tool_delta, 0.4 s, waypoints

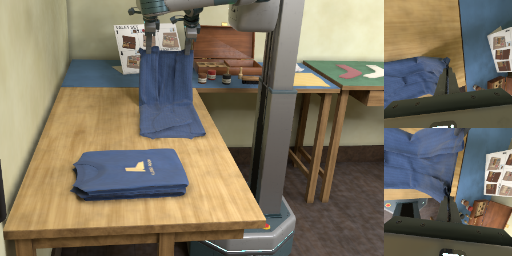R -1 457 2139, -7 87 49, -13 -50 86, 4. L -183 455 2116, -6 93 37, -14 -37 92, 4. Base. Camera 710, 2 37 93, 100 -5 0

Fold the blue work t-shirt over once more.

R495510506499498504496 L494517507499498504496 B500500516
